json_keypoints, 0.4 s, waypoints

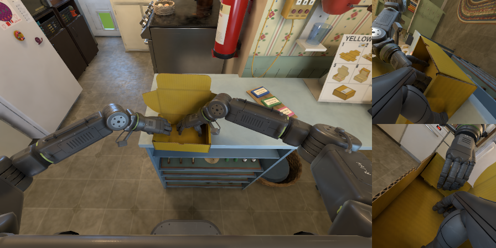R 494 -14 814, 1 1 -100, 14 99 1, 74, tips 12 -4 104, 17 81 106, 4 83 104, -10 83 103, -23 83 88. L 483 107 833, 35 -9 -93, 4 100 -8, 42, tips 13 -15 104, 18 -71 105, 3 -69 105, -10 -66 102, -23 -68 92. Base. Head 0 52. Camera 144 1 1344, 60 0 -80, 0 -100 0
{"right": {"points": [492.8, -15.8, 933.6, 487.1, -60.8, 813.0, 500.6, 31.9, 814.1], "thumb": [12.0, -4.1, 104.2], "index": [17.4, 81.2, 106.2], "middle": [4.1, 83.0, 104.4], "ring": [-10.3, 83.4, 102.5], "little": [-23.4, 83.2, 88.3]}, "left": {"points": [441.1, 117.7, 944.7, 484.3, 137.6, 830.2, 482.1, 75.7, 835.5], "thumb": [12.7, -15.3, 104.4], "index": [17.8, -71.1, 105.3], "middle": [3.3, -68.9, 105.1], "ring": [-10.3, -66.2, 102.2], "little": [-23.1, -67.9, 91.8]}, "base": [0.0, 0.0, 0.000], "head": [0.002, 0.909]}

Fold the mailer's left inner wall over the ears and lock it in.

{"right": {"points": [493.6, -15.9, 923.0, 487.1, -61.4, 802.8, 500.6, 30.5, 803.2], "thumb": [12.9, -3.1, 104.5], "index": [17.5, 83.0, 105.8], "middle": [3.4, 82.7, 105.6], "ring": [-10.3, 83.5, 102.5], "little": [-23.4, 83.6, 88.4]}, "left": {"points": [424.0, 115.5, 922.6, 499.6, 139.6, 829.2, 497.8, 89.6, 828.2], "thumb": [12.7, -21.1, 103.9], "index": [18.0, -63.4, 105.3], "middle": [3.3, -63.9, 104.6], "ring": [-10.2, -61.3, 102.2], "little": [-23.1, -62.8, 91.8]}, "base": [-0.1, 0.0, 0.000]}
